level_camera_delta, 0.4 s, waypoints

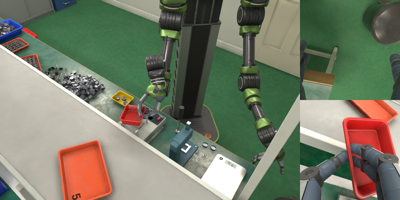R -27 834 730, -49 56 -67, -87 -36 34, 0, tips 0 -9 144, 12 7 146, -12 6 146. L 632 1216 700, -1 100 -5, 89 -1 -45, 126, tips 0 75 145, 12 -74 147, -12 -74 147. Camera 1201, 0 71 70, 100 0 0

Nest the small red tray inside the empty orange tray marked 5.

R410482366524485498501t500509496i500493497m500493497 L500500500500500500500
